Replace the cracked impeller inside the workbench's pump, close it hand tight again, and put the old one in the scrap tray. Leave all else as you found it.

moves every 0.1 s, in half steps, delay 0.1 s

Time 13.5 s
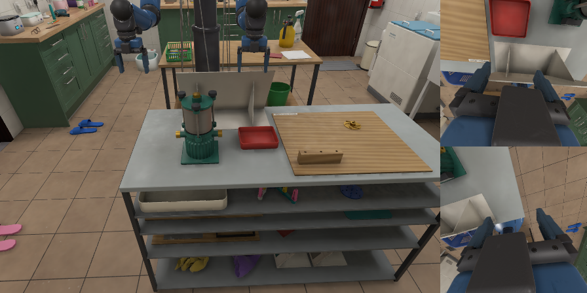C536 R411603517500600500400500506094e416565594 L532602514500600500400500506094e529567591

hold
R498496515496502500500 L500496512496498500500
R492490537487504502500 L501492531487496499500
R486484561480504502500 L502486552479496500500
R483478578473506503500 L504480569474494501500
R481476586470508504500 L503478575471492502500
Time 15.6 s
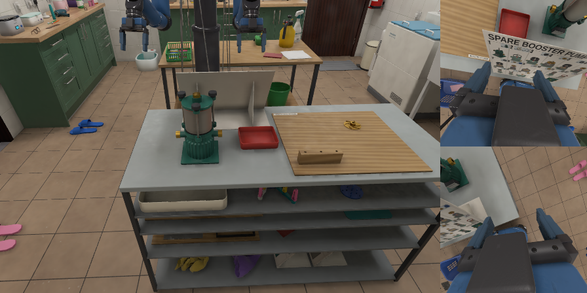C536 R402593554493590457402500517094e419581646 L533593547502590456400500494094e527581640

hold
hold
B500501499
B500508490
B499520477
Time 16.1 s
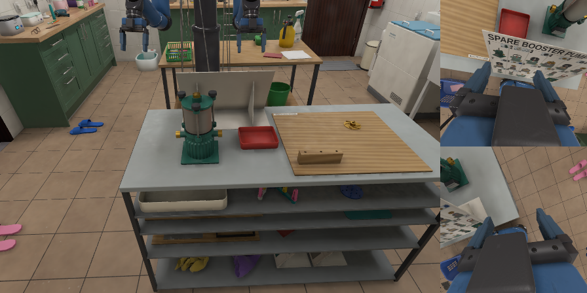C536 R402593554493590457402500518094e420581647 L533593546502590456400500494094e527581641

B498532464
B499539457
B499540455
B499535460
B499526470
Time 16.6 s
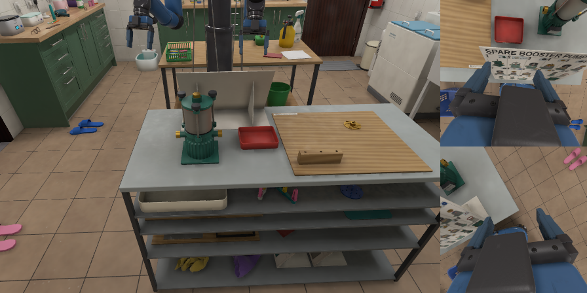C536 R407593565486590459405500532094e435581653 L535593538495590457400499509094e540581633

B500513485
B500505495
B498507498
L496498502 B496515496
B494524494
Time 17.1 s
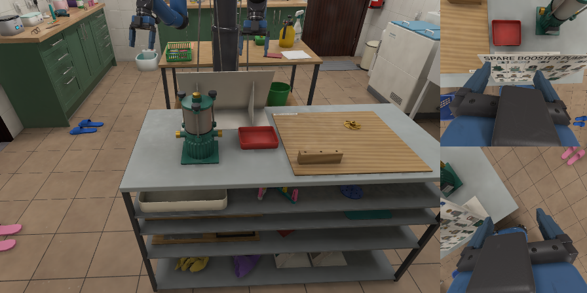C536 R407594568485590460407501536094e443581655 L534593535494590457401500514094e547581629

B493532493
B492538491
B491542490
B490545489
B490547488
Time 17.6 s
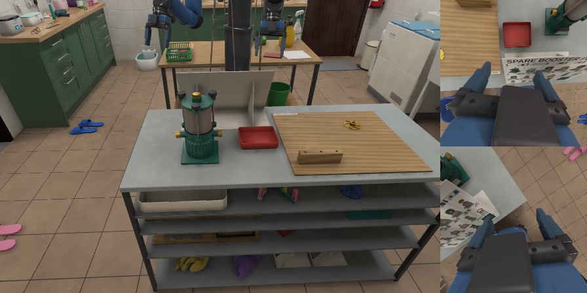C536 R427593570483590460408500539094e461581656 L552593533492590457401499517094e565581626

B490548487
B490547487
B490545488
B491543490
B492539491
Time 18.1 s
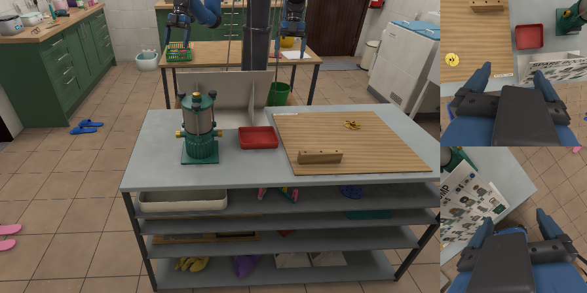C536 R449593573481590461410500544094e487581657 L572593529490590457402500522094e589581622

B493533491
B494526493
B496519495
B497512497
hold
